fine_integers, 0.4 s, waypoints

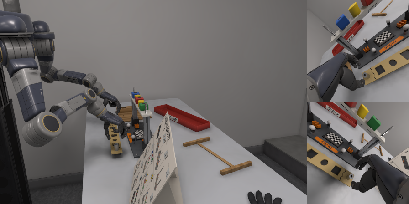R 409 -83 859, 1 0 -100, 100 4 1, 46, tips 15 16 124, 24 77 125, 6 78 126, -10 40 66, -21 39 60. L 409 267 861, 0 0 -100, -100 -3 0, 46, tips 15 -16 124, 24 -78 125, 6 -77 125, -10 -40 66, -22 -39 60. Base. Camera 372 -1140 1340, 20 94 -29, 98 -21 -2
40891,-8266,85932,21720,22619,39,4592,1503,1635,12434,2394,7690,12517,629,7763,12555,-961,4024,6578,-2147,3877,5953,40894,26680,86119,22541,-21875,75,4582,1496,-1648,12428,2419,-7757,12528,618,-7702,12546,-992,-4049,6574,-2170,-3855,5966,0,0,0

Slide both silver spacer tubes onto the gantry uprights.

40842,-8243,82144,21765,22698,-117,3274,1511,2290,12439,2394,6897,12518,626,6815,12556,-963,4031,6535,-2128,3870,5953,40571,26711,82188,22536,-21870,-68,3306,1504,-2305,12432,2419,-6965,12529,615,-6909,12547,-994,-4053,6590,-2148,-3856,5967,-18,-3,3
